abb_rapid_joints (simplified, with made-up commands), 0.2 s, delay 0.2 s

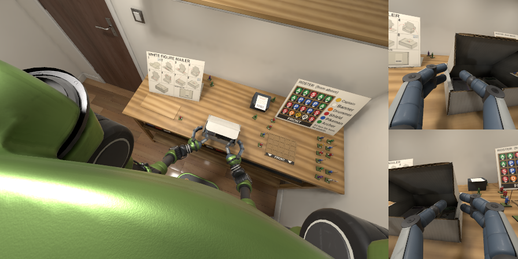R joints 0 -9 49 123 -66 -58, 458 -113 101, 99 17 1, 17 -99 -1, 24, tips 0 -21 145, 12 20 147, -12 20 146. L joints -2 -9 50 125 -65 -59, 459 106 102, 99 -17 1, -17 -99 1, 23, tips 0 20 145, 12 -20 147, -12 -20 147. Torso joints 838. Base. Head 22 67. Camera 88 22 999, 36 15 -92, 37 -93 0
T_ROB_R: MoveAbsJ [0.0,-9.3,49.4,123.3,-66.3,-57.8], v10, fine, tool0;
T_ROB_R: g_MoveTo 24.4;
T_ROB_R: Set_thumb [0.0,-21.1,145.3];
T_ROB_R: Set_index [11.5,20.3,146.7];
T_ROB_R: Set_middle [-11.5,20.4,146.5];
T_ROB_L: MoveAbsJ [-2.4,-9.2,49.5,125.5,-64.9,-58.6], v10, fine, tool0;
T_ROB_L: g_MoveTo 23.3;
T_ROB_L: Set_thumb [0.0,20.4,145.3];
T_ROB_L: Set_index [11.5,-20.0,146.7];
T_ROB_L: Set_middle [-11.5,-19.9,146.8];
Set_torso [837.9];
Set_base [0.0,0.0,0.0];
Set_head [22.0,66.9];

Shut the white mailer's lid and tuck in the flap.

T_ROB_R: MoveAbsJ [17.6,-14.9,59.0,98.4,-83.3,-47.8], v500, fine, tool0;
T_ROB_R: g_MoveTo 45.9;
T_ROB_R: Set_thumb [0.0,-32.0,145.3];
T_ROB_R: Set_index [11.5,31.1,146.7];
T_ROB_R: Set_middle [-11.5,31.2,146.5];
T_ROB_L: MoveAbsJ [17.8,-12.4,60.5,102.6,-76.3,-40.2], v500, fine, tool0;
T_ROB_L: g_MoveTo 22.7;
T_ROB_L: Set_thumb [0.0,20.6,145.0];
T_ROB_L: Set_index [11.5,-19.9,146.8];
T_ROB_L: Set_middle [-11.5,-19.8,146.7];
Set_base [-0.1,0.0,0.0];
